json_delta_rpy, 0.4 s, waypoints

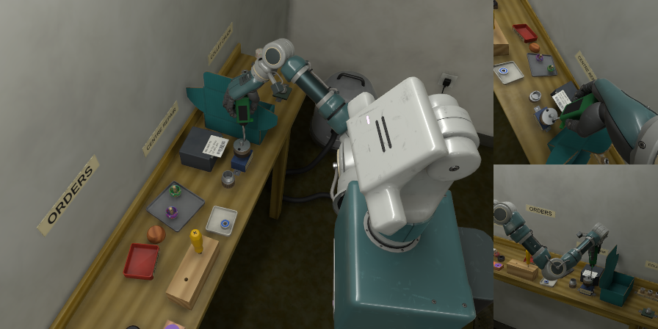R 344 -565 251, -2 -3 -100, 97 25 -3, 35, tips 15 22 124, 21 73 125, 4 72 125, -12 72 121, -28 69 109. Base. Camera 221 311 1185, 8 -59 -81, -99 -12 0

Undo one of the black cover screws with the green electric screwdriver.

{"arm": {"position": {"x": -0.8, "y": 0.3, "z": -3.4}, "rotation": {"roll": 0.1, "pitch": 0.2, "yaw": 0.0}, "grip": 0.21, "thumb": {"thumb_x": 3.1, "thumb_y": 43.2, "thumb_z": -19.0}, "index": {"index_x": -1.0, "index_y": -26.2, "index_z": -8.6}, "middle": {"middle_x": 0.4, "middle_y": -15.5, "middle_z": -5.6}, "ring": {"ring_x": 0.4, "ring_y": -5.1, "ring_z": -1.1}, "little": {"little_x": 0.1, "little_y": -0.1, "little_z": 0.0}}}
